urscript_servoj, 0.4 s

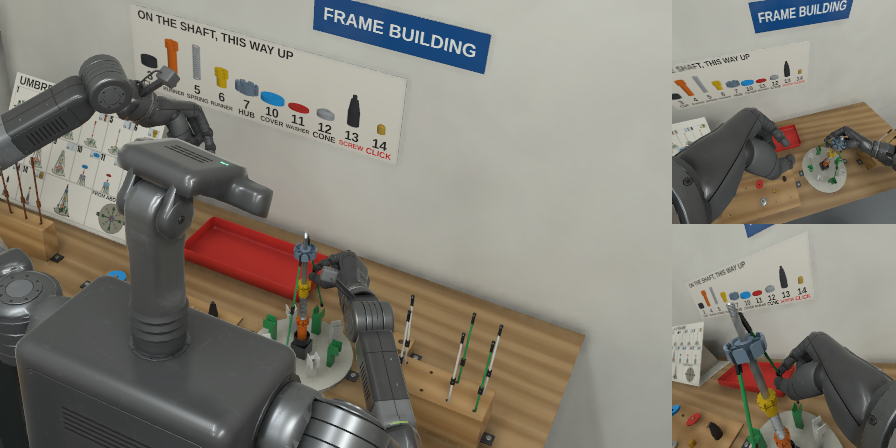R joints 35 9 -37 86 32 -29 48, 588 74 193, 22 82 -54, 94 -4 33, 0, tips 14 36 125, 16 54 126, 7 44 64, -10 43 57, -22 41 52. L joints 96 69 -65 109 90 -70 57, 489 251 441, 4 -50 -86, -100 -8 0, 5, tips 15 -32 124, 16 -61 126, 6 -43 74, -10 -40 66, -21 -39 59. Torso joints 276. Base. Camera -572 -457 1247, 74 32 -59, 44 -90 6
servoj([0.6072, 0.1631, -0.6526, 1.4999, 0.5575, -0.5072, 0.8303]) # right
rq_move(255) # right
set_thumb([0.014, 0.036, 0.125]) # right
set_index([0.016, 0.054, 0.126]) # right
set_middle([0.007, 0.044, 0.064]) # right
set_ring([-0.010, 0.043, 0.057]) # right
set_little([-0.022, 0.041, 0.052]) # right
servoj([1.6709, 1.1961, -1.1366, 1.8958, 1.5696, -1.2238, 0.9943]) # left
rq_move(241) # left
set_thumb([0.015, -0.032, 0.124]) # left
set_index([0.016, -0.061, 0.126]) # left
set_middle([0.006, -0.043, 0.074]) # left
set_ring([-0.010, -0.040, 0.066]) # left
set_little([-0.021, -0.039, 0.059]) # left
set_torso([0.276])
set_base([0.000, 0.000, 0.0000])

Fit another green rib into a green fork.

servoj([0.6023, 0.1655, -0.6635, 1.4745, 0.5698, -0.4749, 0.8159]) # right
set_thumb([0.015, 0.044, 0.122]) # right
set_index([0.017, 0.046, 0.123]) # right
set_little([-0.021, 0.040, 0.052]) # right
set_index([0.016, -0.062, 0.126]) # left
set_little([-0.021, -0.040, 0.059]) # left
set_base([0.000, 0.000, -0.0001])
